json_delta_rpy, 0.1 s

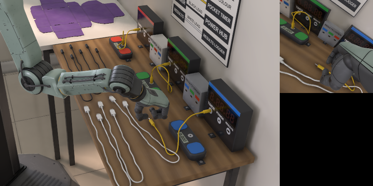R 590 131 819, -6 10 -99, 66 75 4, 9, tips 23 36 129, 23 77 130, 8 52 89, -14 48 80. Base. Camera 1005 -902 1702, -34 75 -57, 90 43 4

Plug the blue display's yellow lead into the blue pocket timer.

{"arm": {"position": {"x": 0.0, "y": -1.6, "z": -0.4}, "rotation": {"roll": 1.3, "pitch": 2.2, "yaw": -0.5}}}
